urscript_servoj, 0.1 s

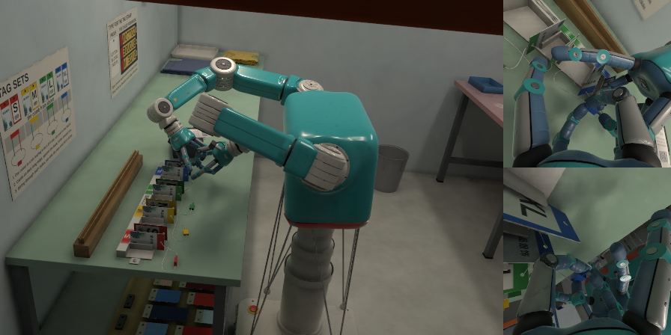R joints 100 34 -96 73 -35 91 54, 407 -71 73, -66 16 -74, -74 0 67, 14, tips 0 -13 111, 96 0 108, 0 14 111, -96 0 108. L joints 114 11 -98 116 -130 96 135, 410 -45 74, 82 -1 -57, 57 1 82, 2, tips 0 8 110, 75 0 122, 0 -8 110, -75 0 122. Torso joints 310. Base. Camera 227 1302 788, 0 -89 -46, -100 -5 8
servoj([1.7521, 0.5942, -1.6709, 1.2810, -0.6101, 1.5802, 0.9357]) # right
rq_move(227) # right
set_thumb([0.000, -0.013, 0.111]) # right
set_index([0.096, 0.000, 0.108]) # right
set_middle([0.000, 0.014, 0.111]) # right
set_ring([-0.096, 0.000, 0.108]) # right
servoj([1.9928, 0.1919, -1.7031, 2.0206, -2.2686, 1.6672, 2.3551]) # left
rq_move(250) # left
set_thumb([0.000, 0.008, 0.110]) # left
set_index([0.075, 0.000, 0.122]) # left
set_middle([0.000, -0.008, 0.110]) # left
set_ring([-0.075, 0.000, 0.122]) # left
set_torso([0.310])
set_base([0.000, 0.000, 0.0000])

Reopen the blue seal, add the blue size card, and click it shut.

servoj([1.7497, 0.5967, -1.6717, 1.2909, -0.6127, 1.5721, 0.9388]) # right
rq_move(255) # left
set_thumb([0.000, 0.003, 0.106]) # left
set_middle([0.000, 0.001, 0.103]) # left
set_base([0.000, 0.000, -0.0001])
